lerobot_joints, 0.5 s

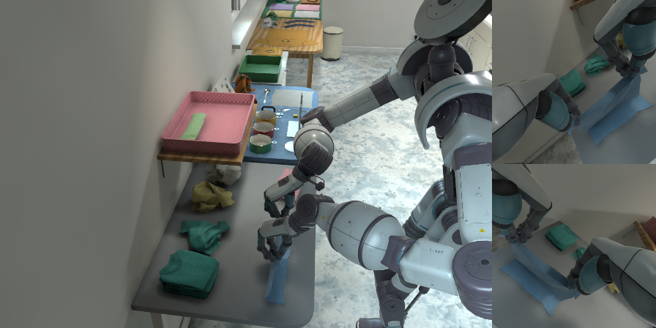R joints 66 13 -78 115 19 -98 75, 520 185 936, -1 0 -100, 98 18 -1, 0, tips 20 47 154, 30 59 153, 6 61 155. L joints 31 80 -40 129 41 -52 48, 517 355 934, -1 1 -100, -99 17 1, 0, tips 21 -46 154, 30 -63 155, 6 -62 154. Torso joints 535. Base. Camera 456 1285 1892, 13 -82 -56, -99 -15 -1
{"right_j1.pos": 65.5, "right_j2.pos": 13.4, "right_j3.pos": -78.2, "right_j4.pos": 115.3, "right_j5.pos": 19.2, "right_j6.pos": -98.4, "right_j7.pos": 74.7, "right_grip.pos": 0, "right_thumb_x.pos": 20.0, "right_thumb_y.pos": 46.9, "right_thumb_z.pos": 154.1, "right_index_x.pos": 29.7, "right_index_y.pos": 58.7, "right_index_z.pos": 153.4, "right_middle_x.pos": 5.8, "right_middle_y.pos": 61.0, "right_middle_z.pos": 154.7, "left_j1.pos": 31.2, "left_j2.pos": 80.4, "left_j3.pos": -40.1, "left_j4.pos": 129.3, "left_j5.pos": 40.7, "left_j6.pos": -51.8, "left_j7.pos": 48.4, "left_grip.pos": 0, "left_thumb_x.pos": 20.9, "left_thumb_y.pos": -46.2, "left_thumb_z.pos": 154.0, "left_index_x.pos": 29.7, "left_index_y.pos": -62.6, "left_index_z.pos": 154.9, "left_middle_x.pos": 6.2, "left_middle_y.pos": -62.5, "left_middle_z.pos": 153.9, "t1.pos": 535.2, "forward.pos": 0.0, "left.pos": 0.0, "turn_left.pos": 0.0}

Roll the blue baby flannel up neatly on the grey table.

{"right_j1.pos": 65.6, "right_j2.pos": 11.5, "right_j3.pos": -77.4, "right_j4.pos": 122.1, "right_j5.pos": 21.0, "right_j6.pos": -107.2, "right_j7.pos": 77.2, "right_grip.pos": 0, "right_thumb_x.pos": 21.8, "right_thumb_y.pos": 58.6, "right_thumb_z.pos": 150.1, "right_index_x.pos": 29.5, "right_index_y.pos": 56.7, "right_index_z.pos": 152.5, "right_middle_x.pos": 5.6, "right_middle_y.pos": 57.7, "right_middle_z.pos": 153.4, "left_j1.pos": 29.5, "left_j2.pos": 90.2, "left_j3.pos": -39.7, "left_j4.pos": 137.2, "left_j5.pos": 42.0, "left_j6.pos": -49.5, "left_j7.pos": 54.9, "left_grip.pos": 0, "left_thumb_x.pos": 22.3, "left_thumb_y.pos": -58.1, "left_thumb_z.pos": 150.5, "left_index_x.pos": 29.2, "left_index_y.pos": -54.8, "left_index_z.pos": 152.3, "left_middle_x.pos": 6.3, "left_middle_y.pos": -61.1, "left_middle_z.pos": 153.1, "t1.pos": 535.2, "forward.pos": 0.2, "left.pos": 0.0, "turn_left.pos": 0.0}
